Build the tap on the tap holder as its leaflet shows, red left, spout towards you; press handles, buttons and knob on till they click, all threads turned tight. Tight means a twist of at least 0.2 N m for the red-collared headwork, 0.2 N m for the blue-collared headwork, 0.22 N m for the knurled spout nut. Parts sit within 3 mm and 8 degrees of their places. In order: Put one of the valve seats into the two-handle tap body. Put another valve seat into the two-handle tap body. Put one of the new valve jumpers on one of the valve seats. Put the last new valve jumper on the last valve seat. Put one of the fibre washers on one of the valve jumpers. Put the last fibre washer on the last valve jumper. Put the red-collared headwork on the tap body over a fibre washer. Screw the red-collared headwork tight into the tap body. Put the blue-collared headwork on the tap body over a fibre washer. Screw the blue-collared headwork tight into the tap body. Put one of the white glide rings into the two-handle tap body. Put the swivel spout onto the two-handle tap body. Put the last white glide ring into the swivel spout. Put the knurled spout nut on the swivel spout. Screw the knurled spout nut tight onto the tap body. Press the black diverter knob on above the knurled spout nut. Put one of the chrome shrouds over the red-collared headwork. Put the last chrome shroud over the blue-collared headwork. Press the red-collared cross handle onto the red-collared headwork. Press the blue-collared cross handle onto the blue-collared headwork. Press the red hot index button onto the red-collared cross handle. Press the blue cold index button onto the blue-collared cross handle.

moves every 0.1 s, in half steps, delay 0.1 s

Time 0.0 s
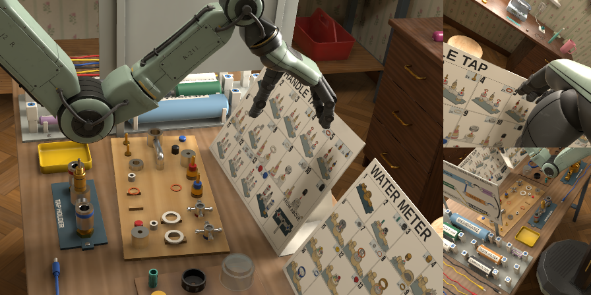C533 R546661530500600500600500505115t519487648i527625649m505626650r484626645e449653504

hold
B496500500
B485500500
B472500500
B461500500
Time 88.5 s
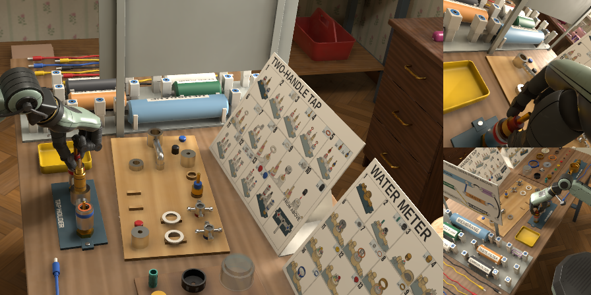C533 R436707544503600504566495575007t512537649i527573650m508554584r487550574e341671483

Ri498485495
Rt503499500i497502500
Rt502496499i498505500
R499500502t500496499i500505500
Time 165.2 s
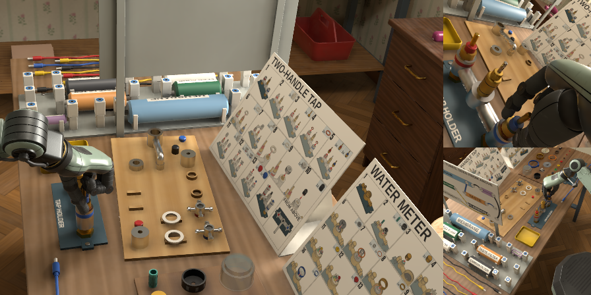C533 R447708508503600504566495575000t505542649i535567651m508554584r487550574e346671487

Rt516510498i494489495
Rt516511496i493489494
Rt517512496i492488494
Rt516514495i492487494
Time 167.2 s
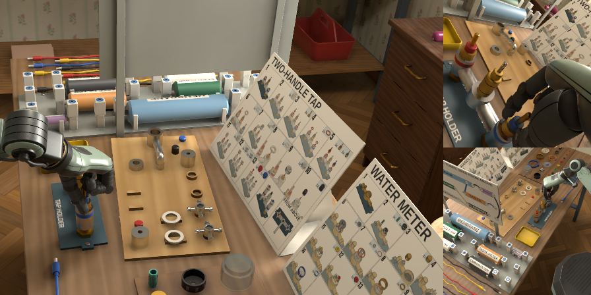C533 R447708508503600504566495575000t505541649i535567651m508554584r487550574e346671487

Rt516511497i493489495
Rt516512496i492488494
Rt516513495
Rt515515495i494486494
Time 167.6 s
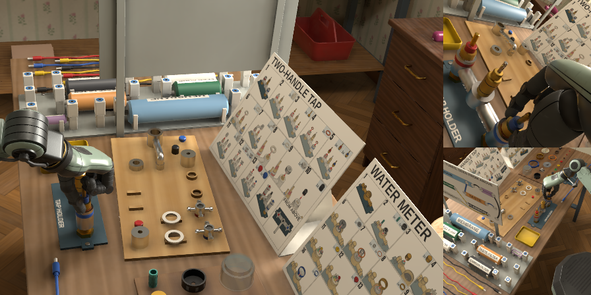C533 R447708508503600504566495575007t511537649i529571651m508554584r487550574e346671486

R500500500t514517494i496485494
Rt512518495
Rt505500500i496502500
Rt503497500i498504500
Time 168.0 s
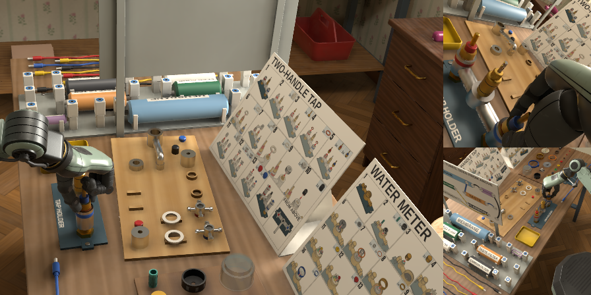C533 R447708508503600504566495575011t520534649i522574651m508554584r487550574e346671487

Rt501496500i499505500
Rt495498500i504503500
Rt487502500i511499500
Rt483507500i516494500
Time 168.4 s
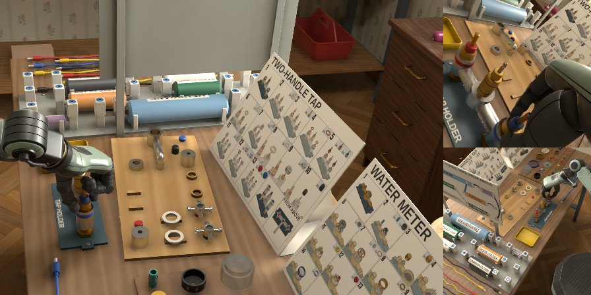C533 R447708508503600504566495575016t519531649i523578651m508554584r487550574e346671487

Rt485509499i514491499
Rt494510499i506490499
Rt505512499i497488498
Rt512515499i492485496
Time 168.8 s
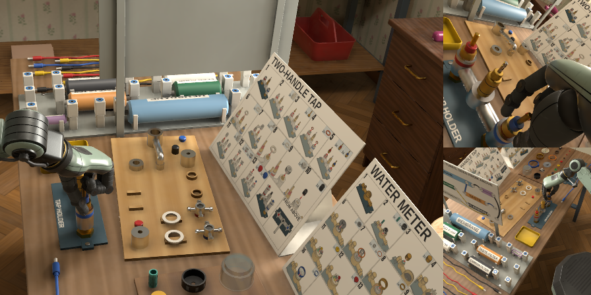C533 R447708508503600504566495575000t503541648i538567650m508554584r487550574e346671487

Rt515510499
Ri493489496
Rt515510498i493489495
Ri493489495
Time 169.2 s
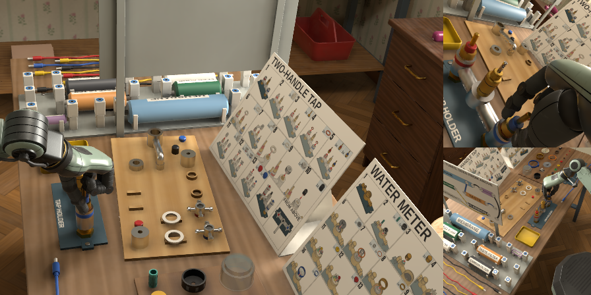C533 R447708508503600504566495575002t506540649i534568651m508554584r487550574e346671486

Rt516512496i493488494
Rt516513496i492488494
Rt517514495
Rt515516495i494486494
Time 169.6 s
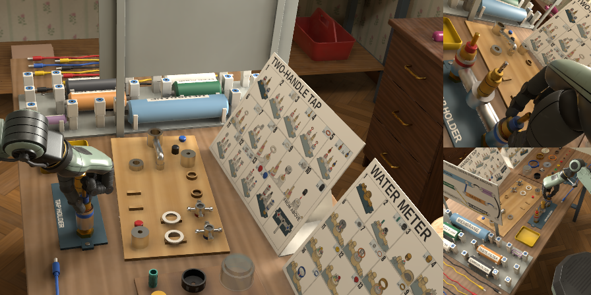C533 R447708508503600504566495575007t512536649i528572651m508554584r487550574e346671487

R500500500t513518495
Rt506501500i496501500
Rt503498499i498503500
Rt502496499i499505500
